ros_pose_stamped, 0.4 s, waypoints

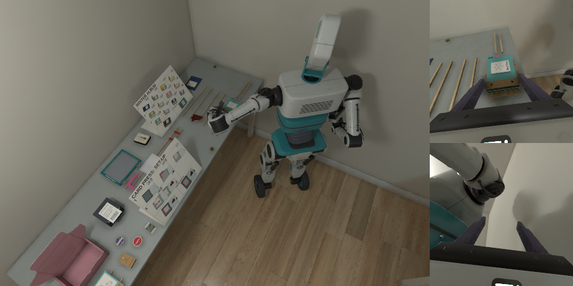R 116 -242 250, 41 18 89, 60 -79 -12, 90. L 294 416 54, 61 -48 -63, -63 -78 -1, 99. Base. Camera -860 602 1487, 53 -3 -85, -15 -99 -6
right_pose: {position: {x: 0.1165, y: -0.2419, z: 0.2501}, orientation: {x: -0.230, y: -0.017, z: -0.919, w: 0.321}}
right_gripper: {position: 0.0897}
left_pose: {position: {x: 0.2945, y: 0.4164, z: 0.0538}, orientation: {x: 0.849, y: -0.303, z: 0.409, w: 0.139}}
left_gripper: {position: 0.0991}
base: {forward: 0.0000, left: 0.0000, turn_left: 0.000}

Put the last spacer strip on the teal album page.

left_pose: {position: {x: 0.2944, y: 0.4161, z: 0.0457}, orientation: {x: 0.849, y: -0.303, z: 0.409, w: 0.139}}
left_gripper: {position: 0.0894}
base: {forward: -0.0003, left: 0.0000, turn_left: 0.000}
